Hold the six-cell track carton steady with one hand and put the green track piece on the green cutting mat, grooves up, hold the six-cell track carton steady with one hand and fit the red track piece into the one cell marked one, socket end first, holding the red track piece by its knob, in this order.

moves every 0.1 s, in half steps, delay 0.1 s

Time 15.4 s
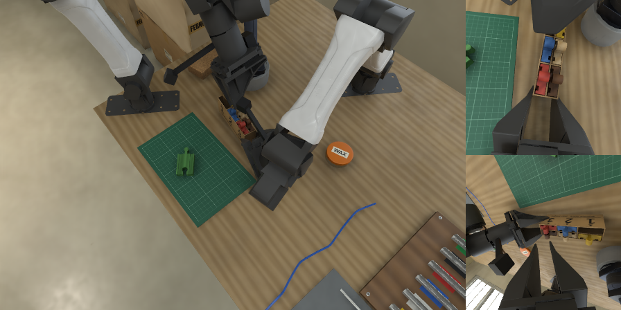C562 R495631353537589473461541583022 L503654346467575557581491558032

R503544488496502502500
R505552482496502500500
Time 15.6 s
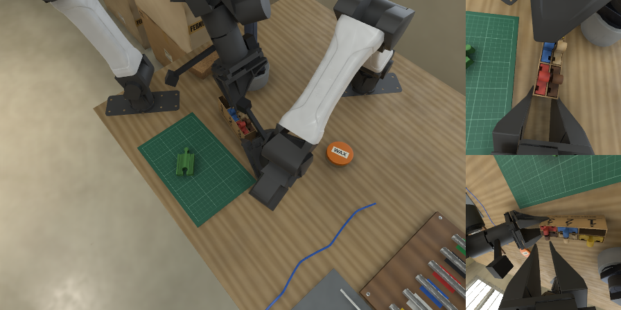C562 R495634352537589472462542582022 L503654346467575557581491558032

R507552481
R506544484498502501500
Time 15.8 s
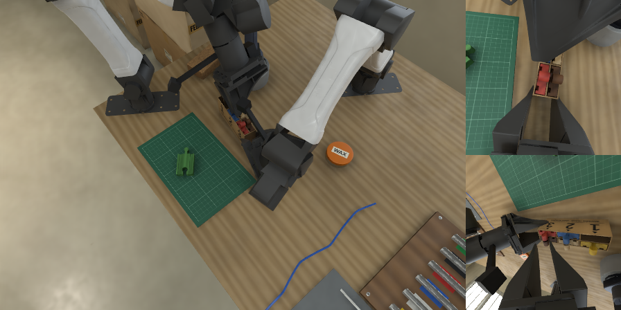C562 R496639351537588471462543582022 L503654346467575557581491558032

R506532488
R504522494500500500500
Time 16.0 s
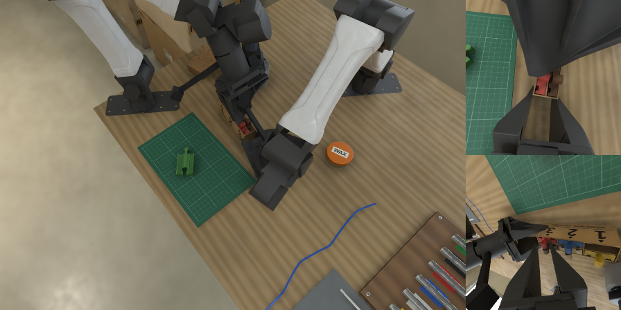C562 R496643349537588470463543582022 L503654346467575557581491558032

R501514497
hold
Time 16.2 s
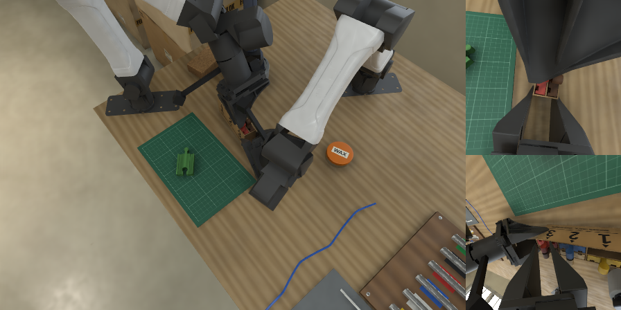C562 R497645349537588470463543582022 L503654346467575557581491558032

hold
hold
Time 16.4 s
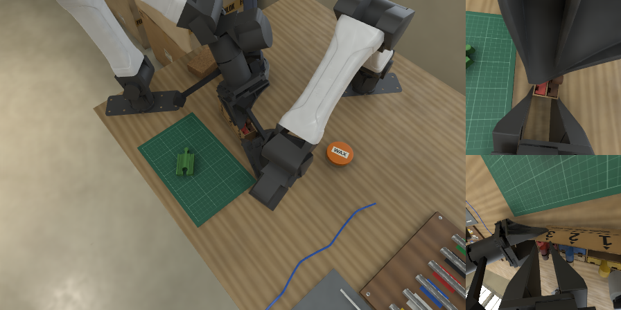C562 R497645349537588470463544582022 L503654346467575557581491558032

R508500503502500499500
R513498505503500496497
R514496502
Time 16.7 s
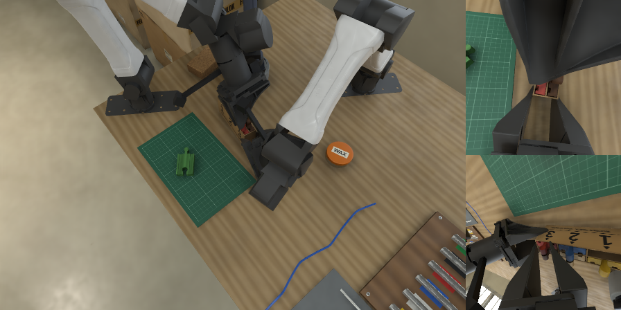C562 R498645350538588471463543583020 L503654346467575557581491558032

hold
R507496501502500499497
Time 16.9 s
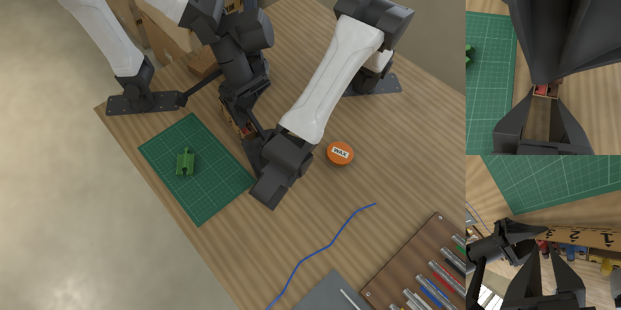C562 R498645350538588471464543583019 L503654346467575557581491558032

hold
R505498502500500500497
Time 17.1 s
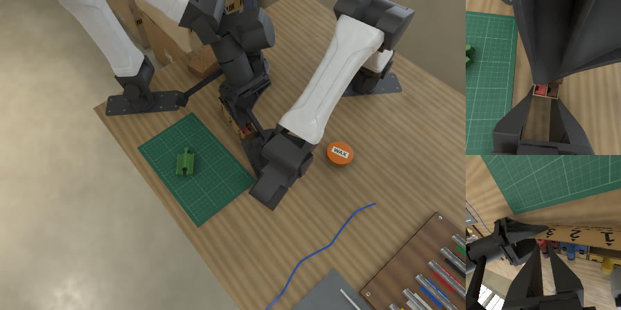C562 R498645349538588471464543583016 L503654346467575557581491558032

hold
R503500501500500500497
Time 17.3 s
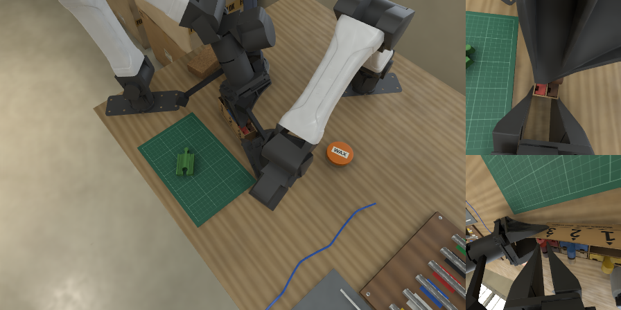C562 R499645350538588471464543583013 L503654346467575557581491558032

R503498501
hold
R503496501
R499486503
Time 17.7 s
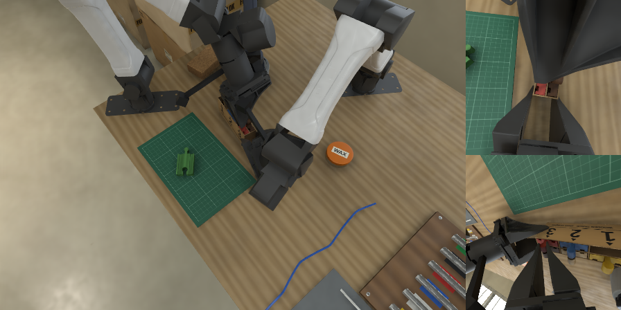C562 R498645350538588471464543583011 L503654346467575557581491558032

R497474504
R499460503
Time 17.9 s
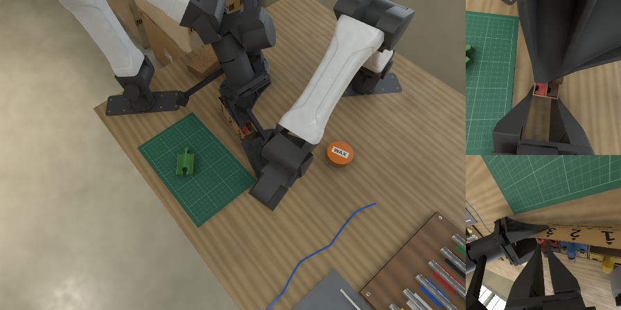C562 R498644350537588471464542583011 L503654346467575557581491558032

R499450503
R499442503
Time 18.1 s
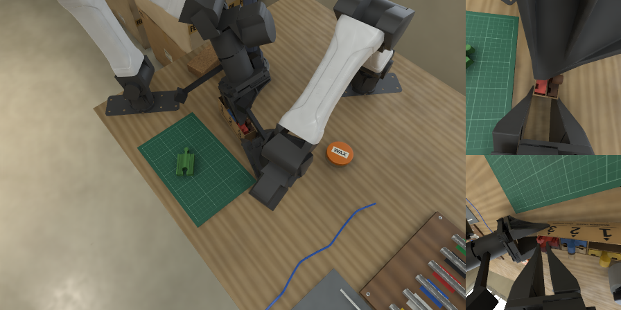C562 R498640350537588471463542583011 L503654346467575557581491558032

R499442503
R498440505499500498500
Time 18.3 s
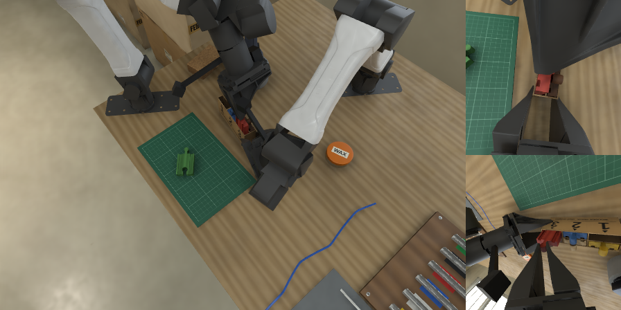C562 R498635350537588471463542583011 L503654346467575557581491558032

R497444508
R495452509
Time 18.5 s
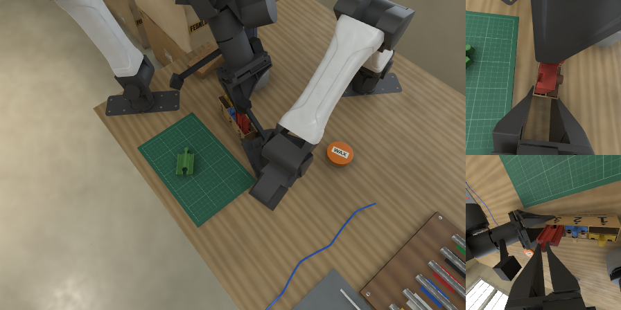C562 R498629351538588471463543583011 L503654346467575557581491558032

R496466506
R497480504
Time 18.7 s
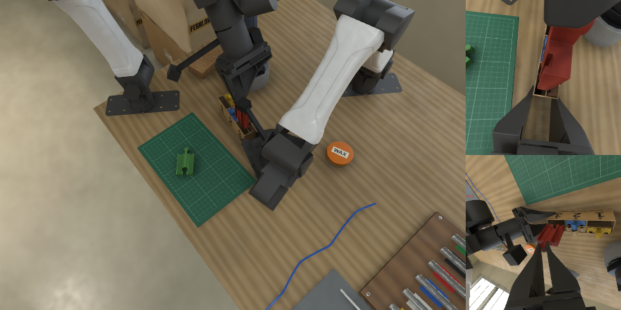C562 R497625351538588471463542583011 L503654346467575557581491558032

hold
hold
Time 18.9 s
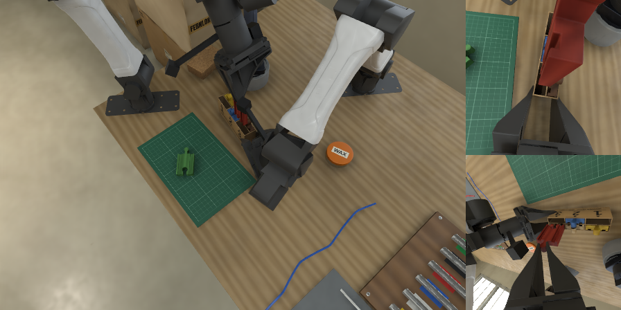C562 R497625352537588472463542583011 L503654346467575557581491558032

hold
R490496511498502492500
R477498526501502484500
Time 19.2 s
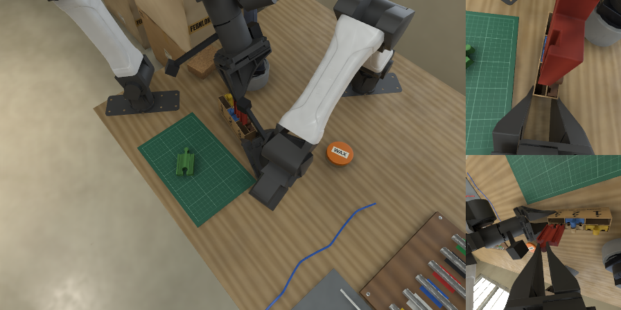C562 R497625352538588472463542583011 L503654346467575557581491558032

R457502545501502475500
R443504553503502470500 L499504498
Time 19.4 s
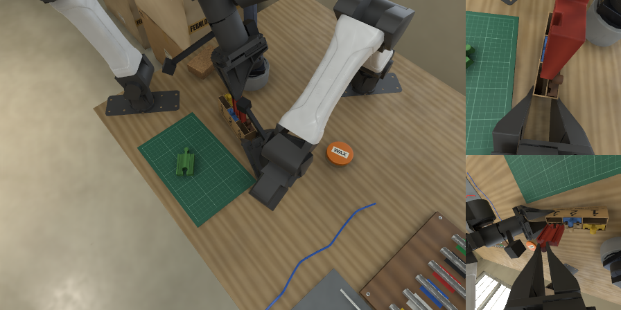C562 R494624355543586472467544583011 L503654346467575557581491558032

R437506559503500470500
R443506553502502472500
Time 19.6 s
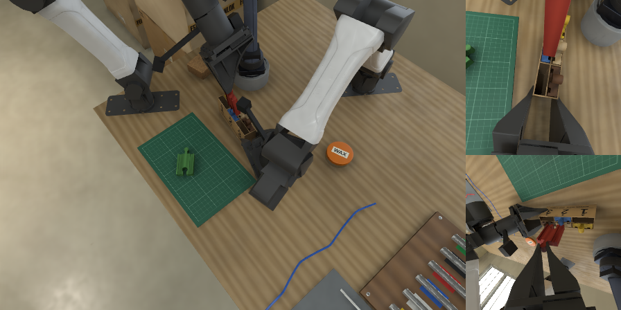C562 R488625361552581473472546584011 L503654346467575557581491558032

R466512536502502481500
R489518519501502488500 L501504497
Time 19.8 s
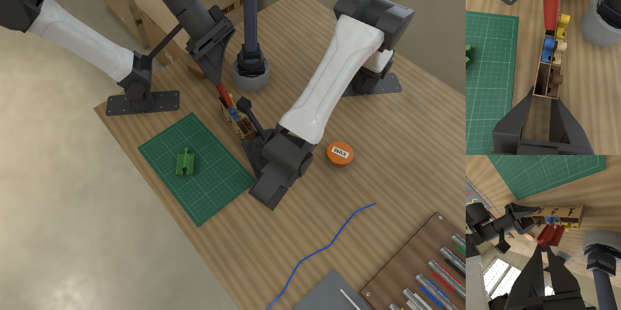C562 R483625366559576473476548584011 L503654346467575557581491558032

R501522506
R504520503
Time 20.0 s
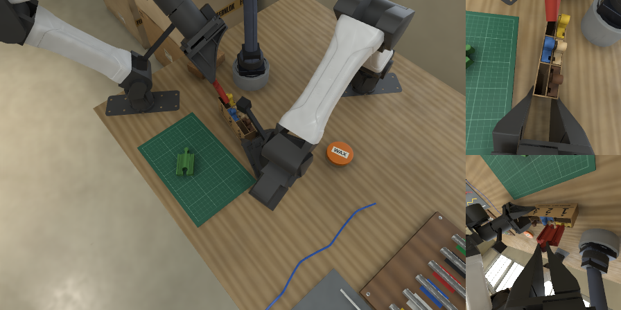C562 R482627367561575473478548585011 L503654346467575557581491558032

hold
hold
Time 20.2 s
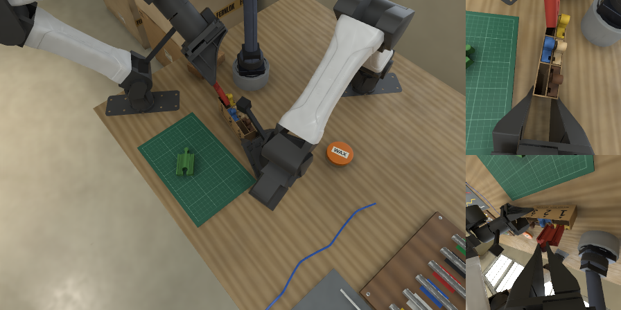C562 R482629368561575473478548585011 L503654346467575557581491558032

hold
R503504501502500499497
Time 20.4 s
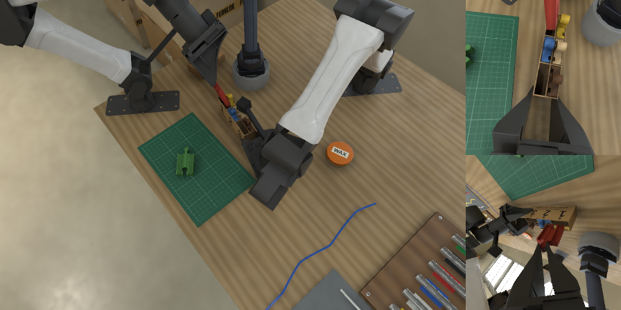C562 R483629368561575473478548585011 L503654346467575557581491558032

R503508501
R502510504503500501500
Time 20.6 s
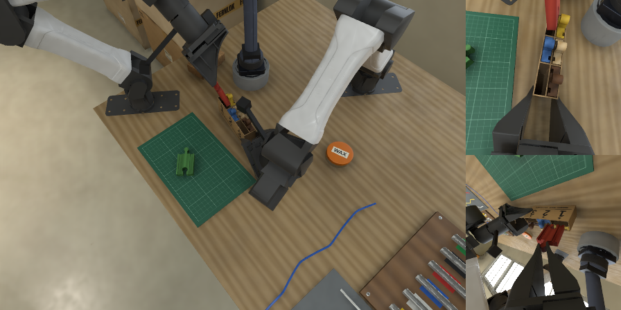C562 R483630368561575474478548585011 L503654346467575557581491558032

R501510502503500501500
R496508502503500501500
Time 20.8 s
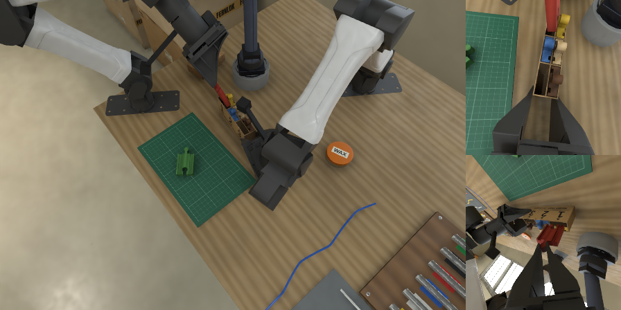C562 R483631368560576474478547585011 L503654346467575557581491558032

R491508500
R491504500
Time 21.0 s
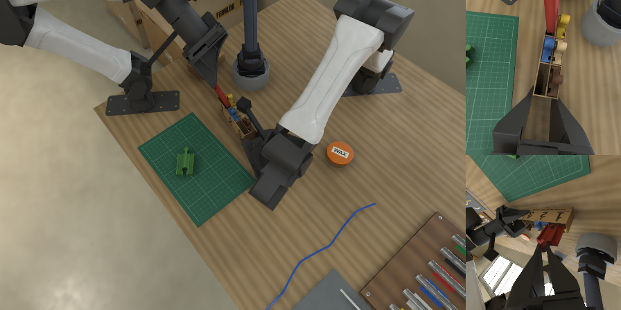C562 R482631368560576475477546586011 L503654346467575557581491558032

R494504501500500500500
R498504501500500504500
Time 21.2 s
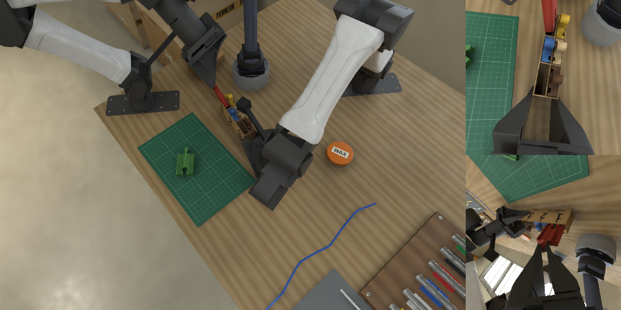C562 R482631368560576475477546586011 L503654346467575557581491558032

R503504501500500509500
R510506502500498518500
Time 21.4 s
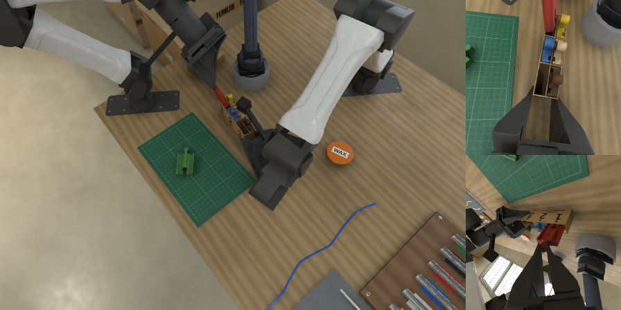C562 R482632368559577475476546586011 L503654346467575557581491558032

R516508501498498523500
R518508500498498528500
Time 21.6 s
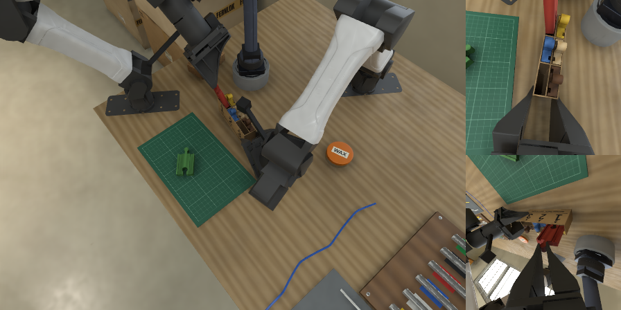C562 R483632368553581475472545585011 L503654346467575557581491558032

R516510501499498529500
R516506501499498527500
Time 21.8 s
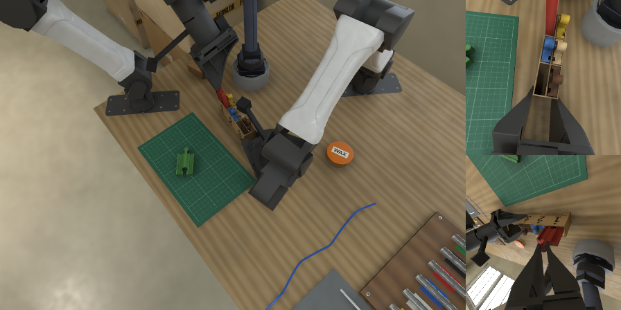C562 R485634368545586474467542584011 L503654346467575557581491558032

R513506500500500520500
R509504500499500512500
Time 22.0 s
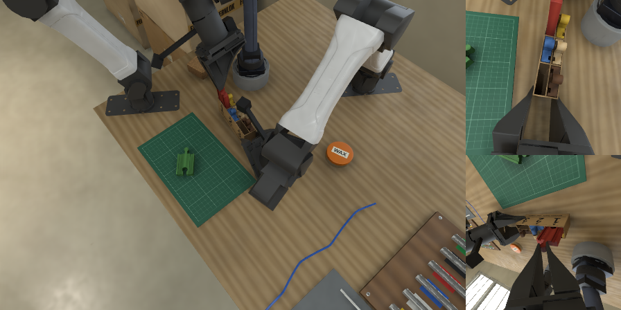C562 R486634368538589474464540584011 L503654346467575557581491558032

hold
hold
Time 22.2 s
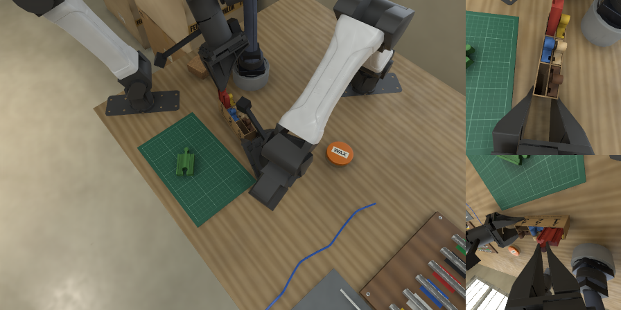C562 R487635369536590474463539584011 L503654346467575557581491558032

hold
R502508499501500497500
R503520501501498497500
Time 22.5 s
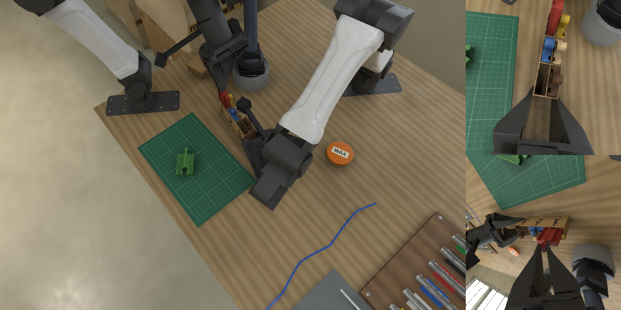C562 R487635368536590474463539584011 L503654346467575557581491558032

R503534501
R502540499501498497500
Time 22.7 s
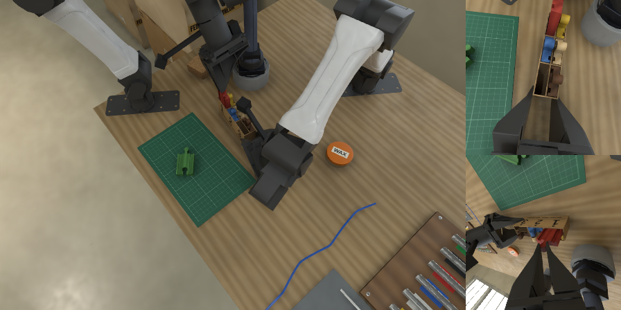C562 R487637369537589474463539584011 L503654346467575557581491558032

R500540500
R500536500500498500500
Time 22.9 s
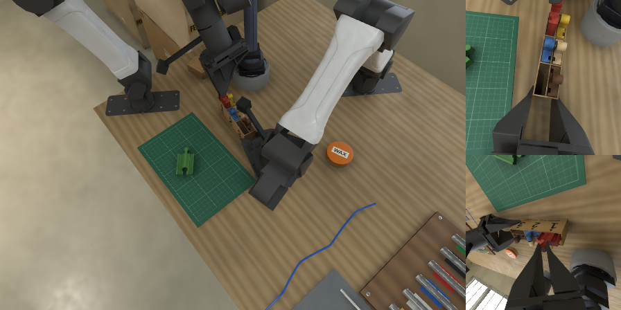C562 R487642369537589475462539584011 L503654346467575557581491558032

R502528499
R502520499
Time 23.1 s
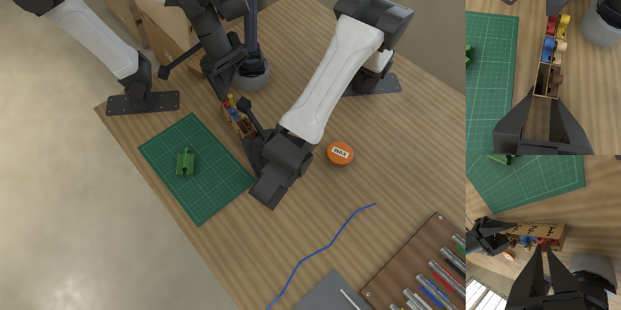C562 R487645369538589475462540584011 L503654346467575557581491558032

hold
R500516500
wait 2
R500510500501500502495
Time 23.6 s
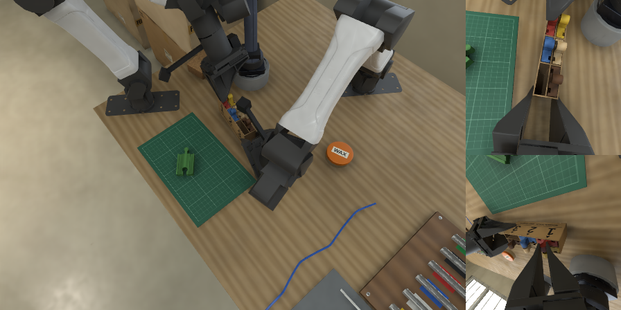C562 R487645368538589474462540583010 L503654346467575557581491558032

R502506499501500502510
R503502501
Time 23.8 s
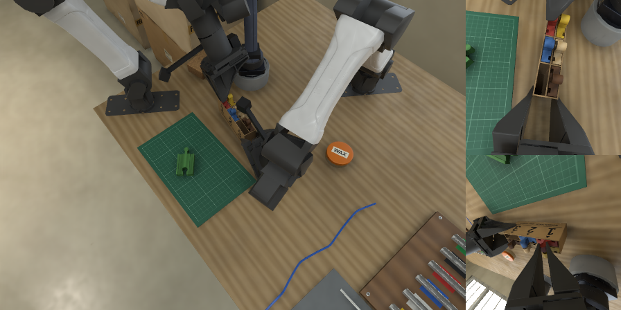C562 R487645368538589474462540583020 L503654346467575557581491558032

R504500500502498499500
hold
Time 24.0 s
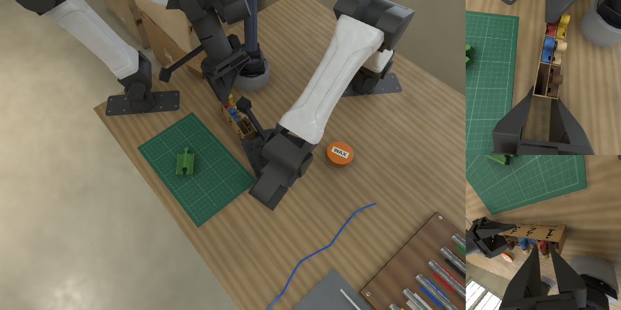C562 R487645368537589475461539583020 L503654346467575557581491558032

R505496502
R502492504501500497500
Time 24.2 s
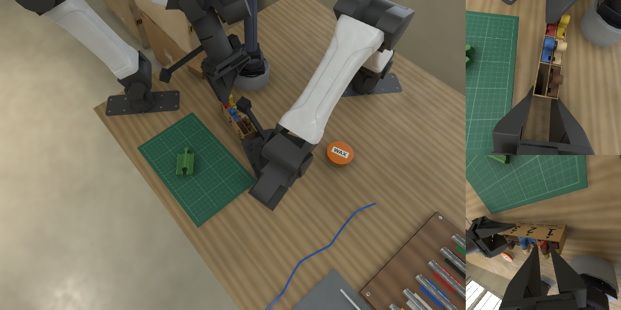C562 R487645368537589475461539583020 L503654346467575557581491558032

R500482504500500496503
R495460509 L502504499500500500500
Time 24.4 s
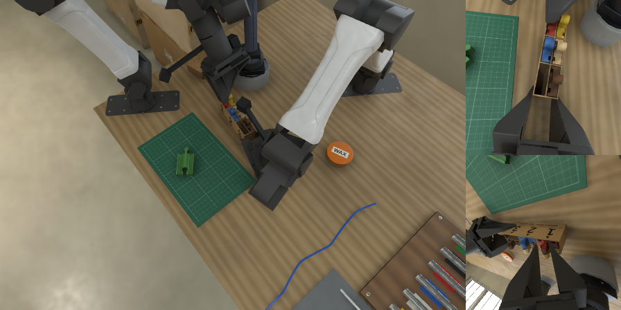C562 R487644369538589475462540583024 L503654346467575557581491558032

R491436513 L503502501503500501517
R481412520 L503502505505500502500
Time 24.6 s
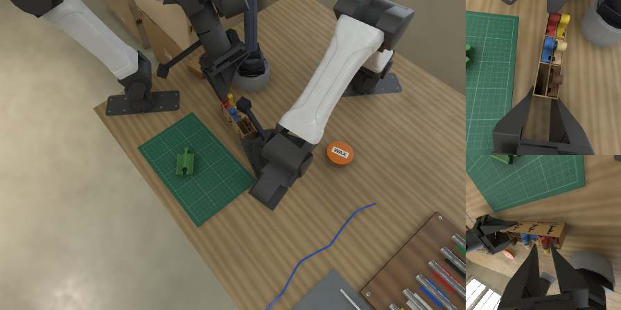C562 R486638370539589475462540583023 L503654346467575558581491559045

R472402524500502500500 L504502505507500501512
R473416522 L504502505
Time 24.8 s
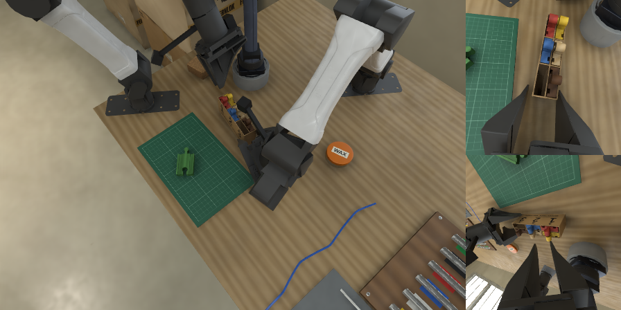C562 R484629372539589475462540583023 L503654346466573559581491558057

R480442514 L504502500
R487470506 L506500493
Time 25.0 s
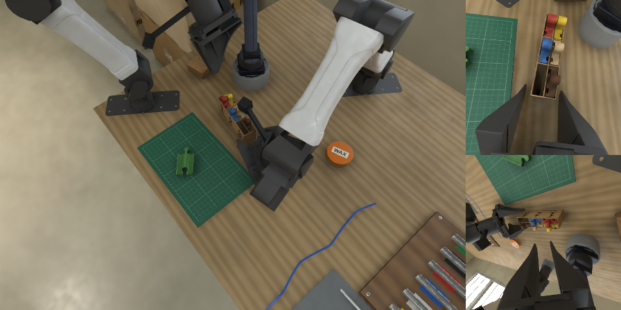C562 R482623374538589475462540584023 L503654346466573559581490558057

L508494485500500500500
R500492500 L515486466
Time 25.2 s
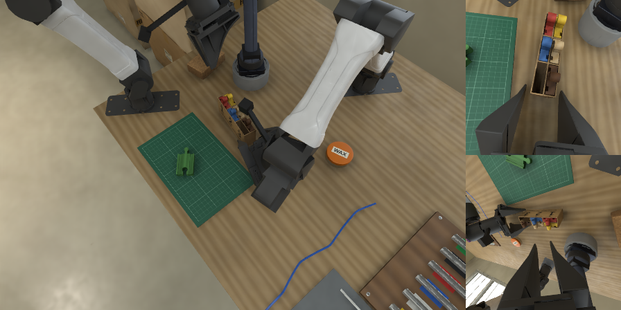C562 R481622374538589475462540583023 L504654345466573559581490558057

L522482454
L525484455
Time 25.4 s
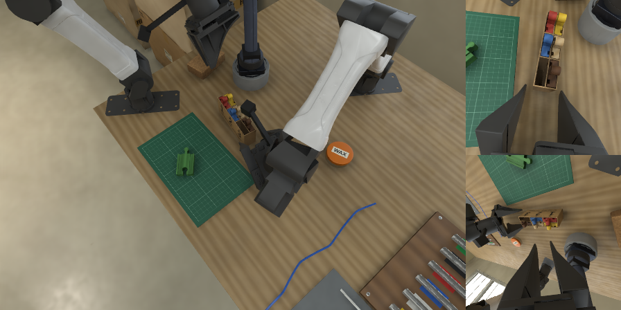C562 R481622374538589475462540584023 L506652341466573559581491558057

L522490467
L514494482
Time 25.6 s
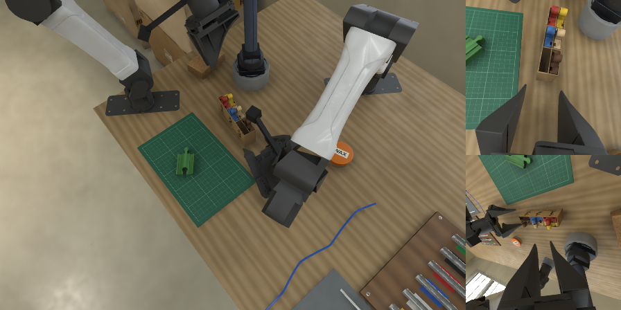C562 R481622374538589475462540584023 L508650337466573559581491559057

hold
hold
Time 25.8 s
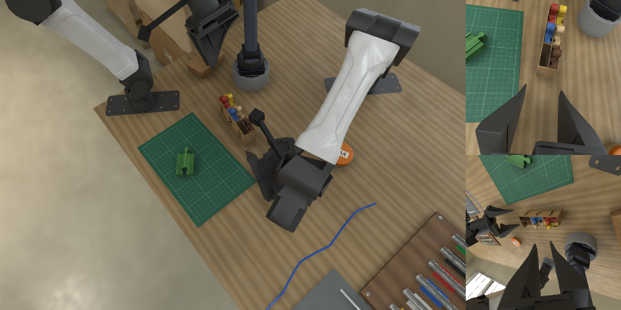C562 R481622374538589475462540584023 L509650336466573559581490558057

hold
hold
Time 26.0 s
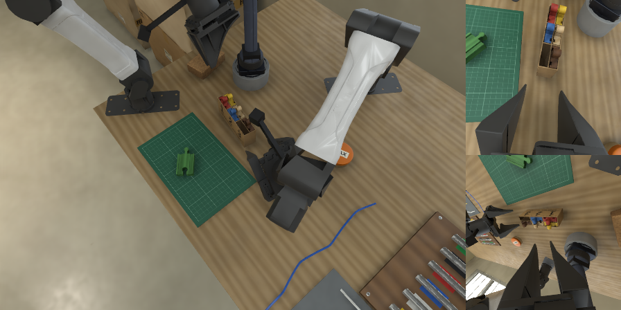C562 R481622374538589475462540584023 L509650336466573559581490558057

hold
hold
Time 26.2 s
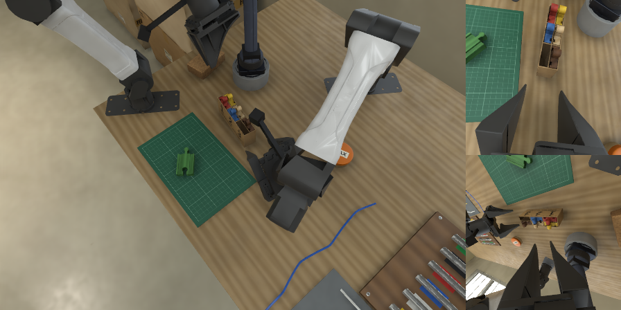C562 R481622374538589475462540584023 L509650336466573559581490558057

hold
hold
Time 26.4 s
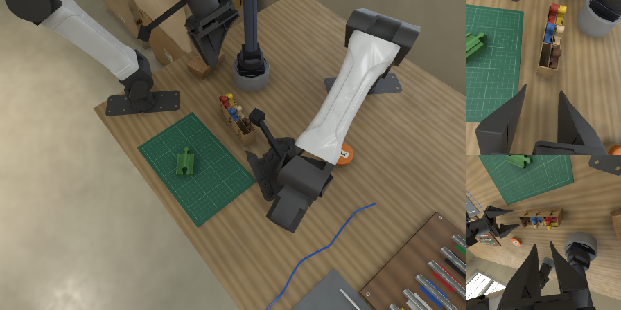C562 R481622374538589475462540584023 L509650336466573559581490558057

hold
hold
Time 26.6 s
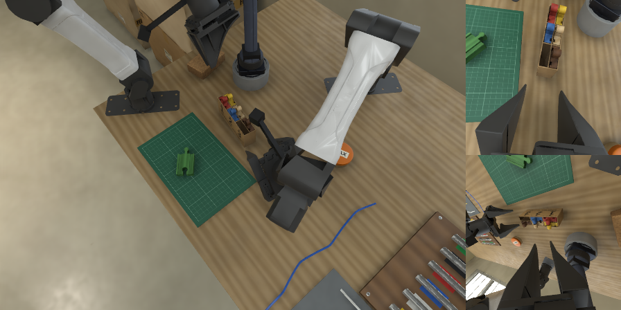C562 R481622374538589475462540584023 L509650336466573559581490558057

done
